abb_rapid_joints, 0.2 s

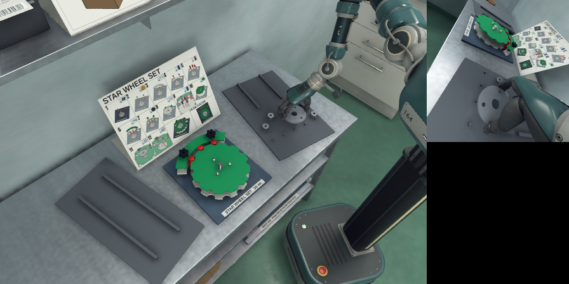R joints 25 103 -100 129 -40 -32 119, 211 -364 846, -4 -3 -100, 100 5 -4, 88, tips 15 -3 125, 23 100 126, 6 100 125, -10 43 56, -22 42 51. Torso joints 781. Base. Camera 719 400 1812, -14 -58 -80, -98 22 1
MoveAbsJ [24.7,102.7,-100.1,129.4,-39.9,-32.2,119.4], vmax, fine, tool0;
g_MoveTo 87.9;
Set_thumb [15.2,-2.7,124.8];
Set_index [23.2,100.0,125.6];
Set_middle [5.7,100.5,125.2];
Set_ring [-10.3,42.6,56.0];
Set_little [-22.0,42.3,51.0];
Set_torso [780.8];
Set_base [0.0,0.0,0.0];

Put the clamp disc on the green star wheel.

MoveAbsJ [22.4,104.0,-88.3,132.2,-24.9,-26.3,103.9], vmax, fine, tool0;
g_MoveTo 73.1;
Set_thumb [17.0,45.7,119.6];
Set_index [21.9,75.5,127.8];
Set_middle [6.3,76.7,124.2];
Set_ring [-10.6,42.8,55.7];
Set_little [-21.5,41.9,51.3];
Set_base [0.2,0.1,0.0];
